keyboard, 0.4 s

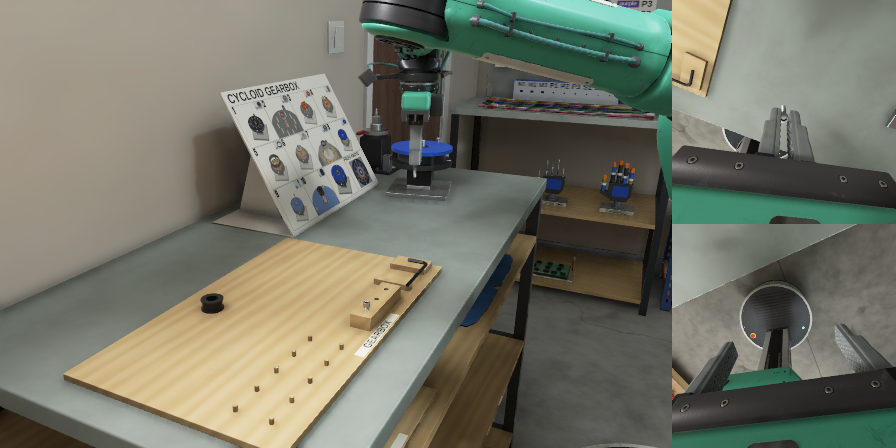R 498 25 1220, 0 100 -1, 62 1 78, 110. L 145 246 1062, 1 100 -1, 19 1 98, 8. Base. Camera 403, 0 33 94, 100 0 0

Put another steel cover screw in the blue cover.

L> d26 r11 w89 e11 x8
